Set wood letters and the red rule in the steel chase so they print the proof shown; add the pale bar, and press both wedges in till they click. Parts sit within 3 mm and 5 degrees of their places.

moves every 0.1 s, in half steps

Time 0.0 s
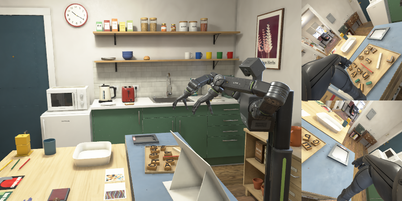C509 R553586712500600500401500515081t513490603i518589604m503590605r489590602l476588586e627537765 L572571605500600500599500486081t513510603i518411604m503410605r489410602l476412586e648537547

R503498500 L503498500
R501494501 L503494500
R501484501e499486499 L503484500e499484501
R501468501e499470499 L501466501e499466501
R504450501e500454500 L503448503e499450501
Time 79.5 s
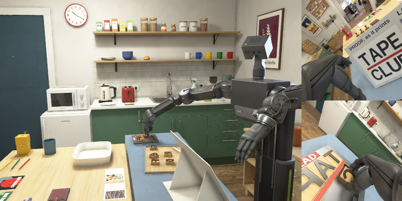C509 R489638716500600500485500599029t512517604i520558605m505559605r491536547l482535543e562559691 L582578459500600500592500539081t513510603i518411604m503410605r489410602l476412586e678521477

R492506497
Rt503523494
hold
hold
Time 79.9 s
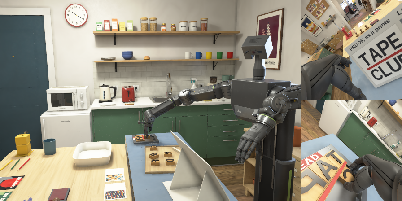C509 R488638716500600500485500599029t512517604i520558605m505558605r491536547l482535543e561561688 L582578459500600500592500539081t513510603i518411604m503410605r489410602l476412586e678521477

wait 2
Rt502517496i499492498m499492497
R501498499t501506499i500497499m500497499
R503496497t500499500i500501500m500501500
R501494496503500500500t500499500i500501500e496492496
R503488494520502503500t500499500i500502500m500502500e493490493
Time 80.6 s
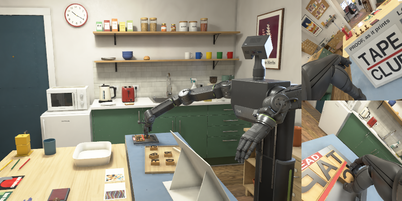C509 R488638715500600501485499599033t512515604i520560605m505560605r491536547l482535543e561560688 L582578459500600500592500539081t513510603i518411604m503410605r489410602l476412586e678521477

R503480492538502505500t500498500i500502500m500502500e485492484
R504480493547502505500t500496500i500504500m500504500
R503486497542500507500t500497500
R501494507527500505500t500499500r500499504l500500502
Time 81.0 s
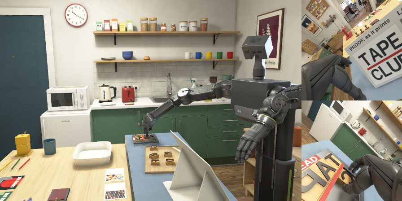C509 R488635715497597523486476596039t512512604i520564605m505564605r491536547l482535543e559559686 L582578459500600500592500539081t513510603i518411604m503410605r489410602l476412586e678521477

R500500517t501501500r500499503l500499503
R500502523t501502500r501497504l501498505
R498502521r500498503
hold
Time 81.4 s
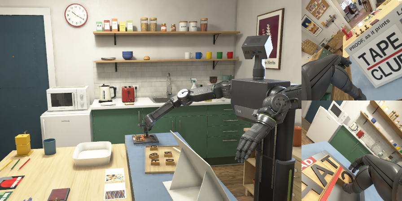C509 R488636719496596527486473595038t513513604i520564605m505564605r492533552l482533548e559561685 L582578459500600500592500539081t513510603i518411604m503410605r489410602l476412586e678521477

Rl500500501
Rr500501501l500500501
hold
Rr500501501
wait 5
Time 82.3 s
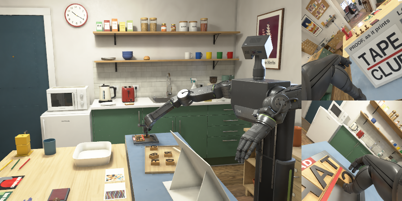C509 R488636719496596527486473595038t513513604i520564605m505564605r491534554l482533549e559561685 L582578459500600500592500539081t513510603i518411604m503410605r489410602l476412586e678521477

R504490496496500499500
R504478490489500497500
R506466489480500497500
R504454493476500498500r500500501
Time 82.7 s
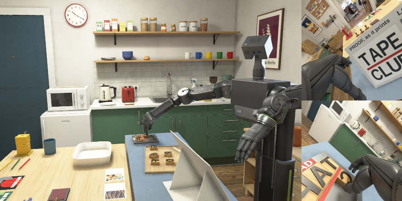C509 R488633717497598520486479597038t513514604i520564605m505564605r491534554l482533549e559559687 L582578459500600500592500539081t513510603i518411604m503410605r489410602l476412586e678521477

R504438499482500498500l500500501
R503426500
R503440500496500499500r500500501
hold
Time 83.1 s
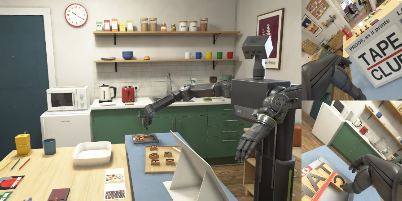C509 R488623717498599514486486598038t513514604i520564605m505564605r491534555l482533550e562553693 L582578459500600500592500539081t513510603i518411604m503410605r489410602l476412586e678521477

hold
hold
hold
hold
B500498499
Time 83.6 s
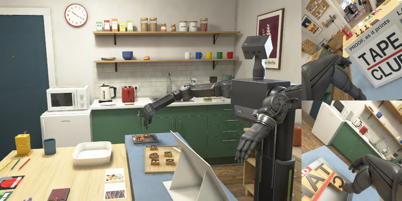C509 R488622717498599514486486598038t513514604i520564605m505564605r491534555l482533550e563552694 L582578459500600500592500539081t513510603i518411604m503410605r489410602l476412586e678521477

B499492497
B497484495
B495475492
B493466488
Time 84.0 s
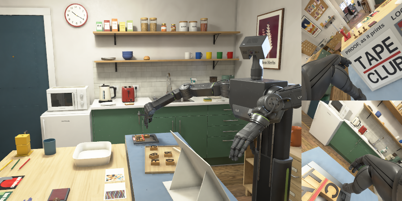C509 R489621727498599514488486598038t513514604i520564605m505564605r491534555l482533550e563552701 L578578467500600501593500538081t513510603i518411604m503410605r489410602l476412586e675521482

B491458485
B490451483
B489445481
B488440479
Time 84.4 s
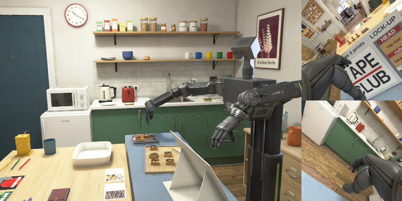C509 R491622757499599514493486599038t513514604i520564605m505564605r491534555l482533550e564552725 L567578493500600500594500533081t513510603i518411604m503410605r489410602l476412586e665521502

B487437477
B486434477
B486433476
B486433476
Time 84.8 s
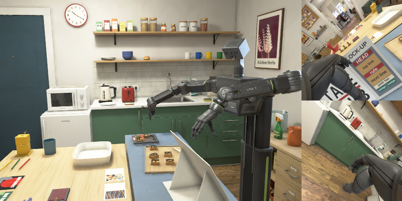C509 R497622796500599514500486599038t513514604i520564605m505564605r491534555l482533550e567552759 L554578528500600500596500526081t513510603i518411604m503410605r489410602l476412586e653521529

B486434477
B487436478
B488440479
B489445480
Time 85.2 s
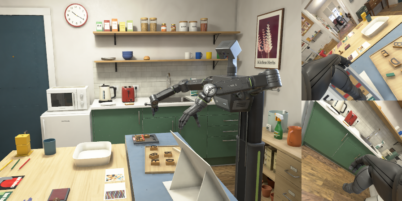C509 R504622833501599514506486599038t513514604i520564605m505564605r491534555l482533550e572552791 L545578561500600500598500520081t513510603i518411604m503410605r489410602l476412586e643521556

B490451483
B491458485
B493465488
B495473490
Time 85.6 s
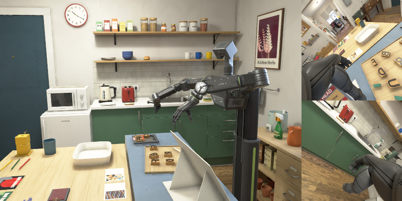C509 R511622856502599514510486599038t513514604i520564605m505564605r491534555l482533550e577552813 L540577583500600500599500516081t513510603i518411604m503410605r489410602l476412586e637521575

B497482494
B498491497
hold
hold
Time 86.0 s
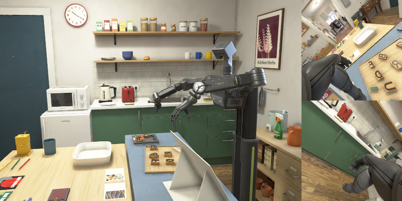C509 R512622860502599514511486598038t513514604i520564605m505564605r491534555l482533550e578552819 L539578587500600500599500515081t513510603i518411604m503410605r489410602l476412586e636521580

hold
hold
hold
hold
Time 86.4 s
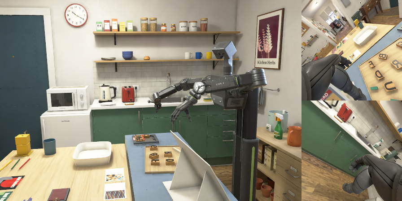C509 R512622860502599514511486598038t513514604i520564605m505564605r491534555l482533550e578552819 L539578587500600500599500515081t513510603i518411604m503410605r489410602l476412586e636521580

Lr500503501
Li501500500m501500500r500520500l501510505
Li502500500r501549484l504536503
Lm502500500r502551462l506553484
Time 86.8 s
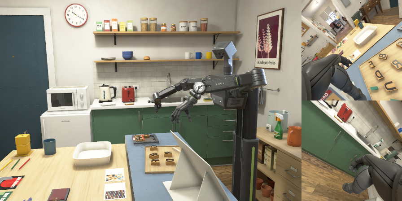C509 R512622860502599514511486598038t513514604i520564605m505564605r491534555l482533550e578552819 L539578587500600500599500515081t513510603i519411604m504410605r490447596l479437592e636521580

Lr502532458l505542462
Ll502518463
hold
Ll500499494
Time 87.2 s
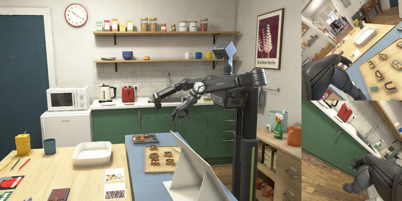C509 R512622860502599514511486598038t513514604i520564605m505564605r491534555l482533550e578552819 L539578587500600500599500515081t513511603i520411604m505410605r492467559l482467552e636521580

Lr500500496l500500497
L506502497
L513506493
L523514486501502499500e514508497
L533522482503504497500e523516495
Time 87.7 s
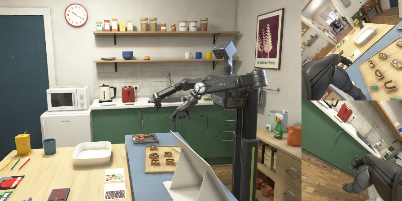C509 R512622860502599514511486598038t513514604i520564605m505564605r491534555l482533550e578552819 L540579586500600501599500515081t513511603i520411604m505410605r492467556l482467550e637523580

L541534482504506496500e530522494
L548546487507510496500e534532492
L550558497507514496500
L548568509510518496500e533556491
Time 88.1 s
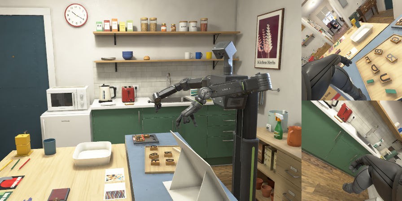C509 R512622860502599514511486598038t513514604i520564605m505564605r491534555l482533550e578552819 L547585584502600504599498510081t513511603i520411604m505410605r492467556l482467550e643528579

L542578532513524496500e527568491
L533584557517532498500e511578492
L522588584518542499500e502586493
Re499506501 L510584612518550502500e485590495
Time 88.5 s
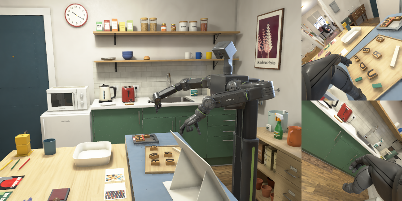C509 R512622860502599514511486598038t513514604i520564605m505564605r491534555l482533550e578552819 L553599591505599511600496494081t513511603i520411604m505410605r492467556l482467550e646538577

L500576633517558506500e468590498
L491562653514566509500e449578502
L488552664511572512500e431566506
L491538667507574513500e419546508
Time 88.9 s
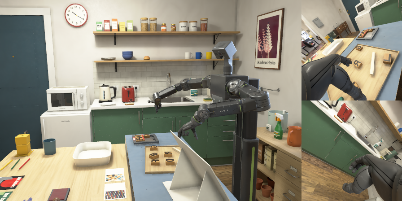C509 R512622860502599514511486598038t513514604i520564605m505564605r491534555l482533550e578553819 L552610614506598517592501460081t513511603i520411604m505410605r492467556l482467550e640552577

L495528663503576514500e411528511
L503518647497574514500e408512514
L510512629493572513500e409496515
L516508606490566513500e416484517
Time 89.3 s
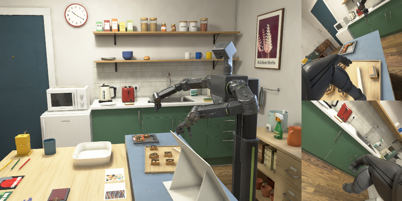C509 R512622860502599514511486598038t513514604i520564605m505564605r491534555l482533550e579553819 L551614639505599514567507426081t513511603i520411604m506410605r492467556l482467550e626555579

L520506584487560512500e425474517
L521506563486554511500e433468517
L519506543487546510500e443464516
L516504529487536507500e453466515
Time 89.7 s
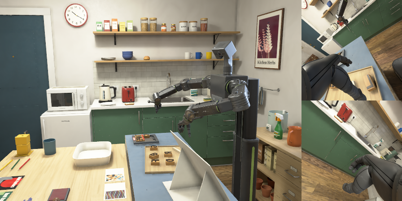C509 R512622860502599514511486598038t513514604i520564605m505564605r491534555l482533550e579553819 L554616651502600505540504408081t513511603i520411604m506410605r492467556l482467550e615550582

L514502517489528505500e464472512
L511502509491518503500e477482508
hold
hold
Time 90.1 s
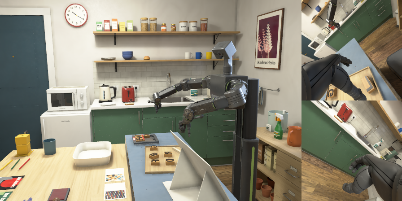C509 R512622860502599514511486598038t513514604i520564605m505564605r491534555l482533550e579553819 L555616653500600500528500404081t513511603i520411604m505410605r492467556l482467550e610546583

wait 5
L501500499
hold
hold
L503534497501502501500t500499500i500503501m500501500
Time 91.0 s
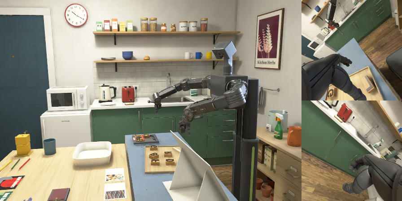C509 R512622860502599514511486598038t513514604i520564605m505564605r491534555l482533550e579553819 L555616653500600500528500404081t513511603i520411604m505410605r492467556l482467550e610546583

L503568497t500494501i500509501m500507500
L503582497t500489501i500513501m500512500
L501570499t500492501i500505500m500512500
L501544499t500494500i500504500m500505500
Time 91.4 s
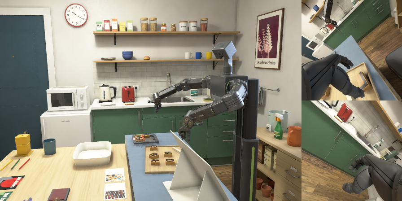C509 R512622860502599514511486598038t513514604i520564605m505564605r491534555l482533550e579553819 L555628653500600500527500404066t513501605i520422605m505423605r492467556l482467550e608551584

L504522499t500498500i500501500
Lt500490501i500506500m500503500r500499499l500500499
Lt500498500i500499500m500501500l501500500
Lt500490500i500503500m500505500r500500499l501500499
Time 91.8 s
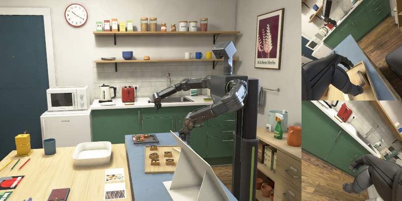C509 R512622860502599514511486598038t513514604i520564605m505564605r491534555l482533550e579553819 L555630653500600500527500404058t513495605i520424606m505424605r492466555l482467549e608553585

Lt500502500i500499500m499500500r500500501l500500501
L500510500t500503500m500499500
L499528499m500498500l500500501
L497542497e483516511
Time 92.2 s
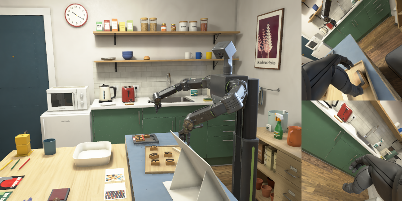C509 R512622860502599514511486598038t513514604i520564605m505564605r491534555l482533550e579553819 L555633653500600500527500404059t513496605i520425606m505424605r492466556l482467550e607553585

L497546497
L500538497
L501524499
hold
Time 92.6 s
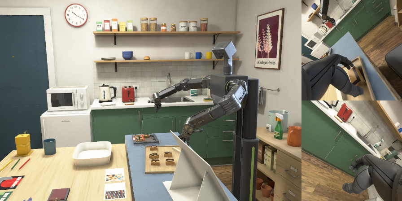C509 R512622860502599514511486598038t513514604i520564605m505564605r491534555l482533550e579553819 L554638652500600500527500404060t513497605i520425606m505424605r492466556l482467550e605556587

hold
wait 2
Lt500496500i500504500m500506500
L503502497t500491500i500510500m500510500
Lt500497500i500501500m500502500r500500499
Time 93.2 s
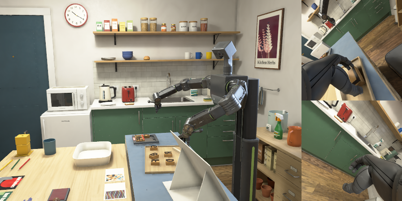C509 R512622860502599514511486598038t513514604i520564605m505564605r491534555l482533550e579553819 L554639652500600500527500404052t513493605i520429606m505429605r492466556l482467550e605556587

Lt500490499i500504500m500504499r500500498l500500498
Lt500498500r500500499l500500499
L503498500t500490499i500507499m500508499r500500498l500500499
L503490500t501482497i499511499m500511498r500500498l501500498
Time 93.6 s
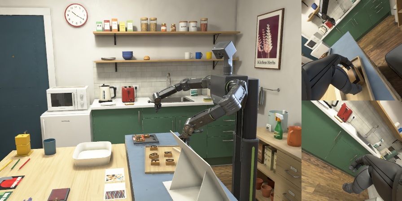C509 R512622860502599514511486598038t513514604i520564605m505564605r491534555l482533550e579553819 L554639652500600500527500404047t513491605i520431606m505431605r492466554l482467549e605556587

L503480500t501478496m500511498
L503462500t501476495i499512498m500513497r500500498
L499446504500498500500r500500498l501500498
L478440521500484500500r500500498
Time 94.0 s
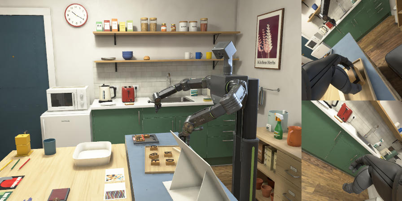C509 R512622860502599514511486598038t513514604i520564605m505564605r491534555l482533550e579553819 L554634653500600500527500404045t513490604i520432605m506432605r492466552l483467547e606554586

L455444543500468500500r500500498l500500498e457464519
Re494496497 L425456572500448500500e427472542
L402466594500432500500t502477496r500500498l500500498e405482560
L388476608501424501500e399512577
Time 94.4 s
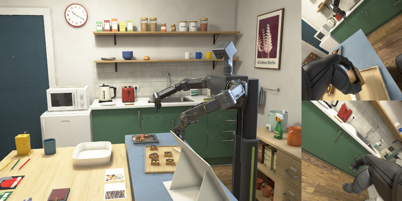C509 R512622860502599514511486598038t513514604i520564605m505564605r491534555l482533550e578552819 L544627662501600499549499413045t513490604i520433605m506433605r492466550l482467545e597550590

L383480615501418504500
L382488616501416504500i499511499m499512498r500499498l500499499
L380494615501416504500
L380502615501416504500
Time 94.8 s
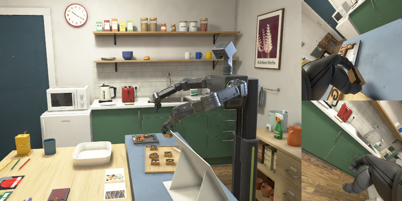C509 R512622860502599514511486598038t513514604i520564605m505564605r491534555l482533550e578552819 L525625680501600499582498443045t513490605i520433605m505433605r492466548l482467543e581556606

L382510614501416504500t502478496r499499499l500499500e419552661
L383518615501416504500t501479496m500511497e430546681
L386522612501416504500t501480497i500510499l500499500e444542704
L398522601501426504500m500510498r500499500e466538702
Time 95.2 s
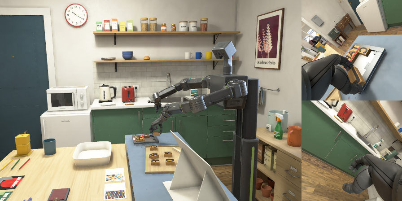C509 R512622860502599514511486598038t513514604i520564605m505564605r491534555l482533550e579552819 L505627698501600500599499486045t513490605i520433605m505433605r491465547l482466543e569563633

L419520583499438504500e491538687
L451514553499460504500e503530633
hold
Lt501478496m500511497
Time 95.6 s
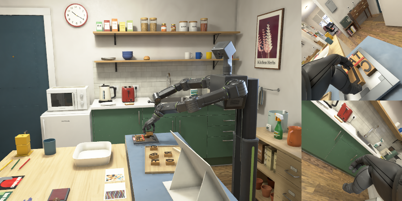C509 R512622860502599514511486598038t513514604i520564605m505564605r491534555l482533550e579552819 L494630710500600500599500513045t513490605i520433605m505433605r491464547l482465543e568568657

hold
hold
hold
Lt501477495i499511498
